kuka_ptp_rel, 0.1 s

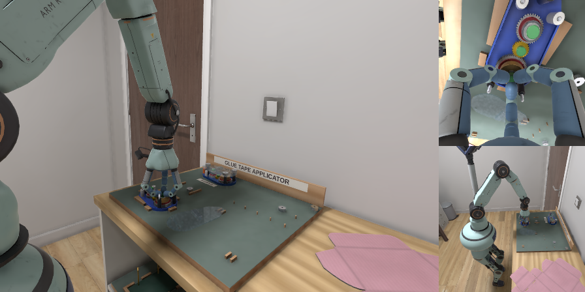R joints -20 29 121 -4 25 34, 380 140 46, -1 0 -100, 98 -18 -1, 8, tips 0 -12 132, 11 5 132, -10 5 132. Torso joints 303. Base. Camera 15 -418 357, 72 66 -23, 68 -73 4

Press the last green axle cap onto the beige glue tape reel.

GRIP(10.9)
SET_thumb({thumb_x 0.0, thumb_y -2.0, thumb_z 0.5})
SET_index({index_x 2.5, index_y 1.5, index_z 0.5})
SET_middle({middle_x -2.5, middle_y 1.5, middle_z 0.5})
